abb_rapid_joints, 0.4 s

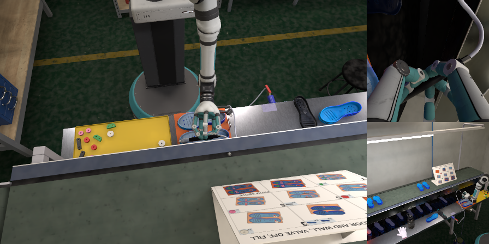R joints -24 64 110 35 -74 41, 689 125 132, 97 -18 -17, -1 -71 70, 16, tips 0 -10 139, 11 -9 141, 8 17 143, -8 17 143, -11 -10 141. Torso joints 764. Base. Camera 1037 -18 1035, -43 6 -90, 15 99 0
MoveAbsJ [-23.8,63.5,109.5,35.3,-74.4,40.6], vmax, fine, tool0;
g_MoveTo 16.1;
Set_thumb [0.0,-10.1,138.8];
Set_index [11.2,-9.3,140.9];
Set_middle [8.5,16.9,142.7];
Set_ring [-8.3,17.2,143.3];
Set_little [-10.8,-10.2,141.1];
Set_torso [763.7];
Set_base [0.0,0.0,0.0];

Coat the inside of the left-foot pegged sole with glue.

MoveAbsJ [-25.8,65.5,102.3,37.8,-70.6,40.5], vmax, fine, tool0;
g_MoveTo 1.3;
Set_thumb [1.0,-0.9,132.2];
Set_index [1.8,16.5,128.6];
Set_middle [6.2,-15.2,121.2];
Set_ring [-8.5,-16.1,122.4];
Set_little [-0.5,10.0,130.6];
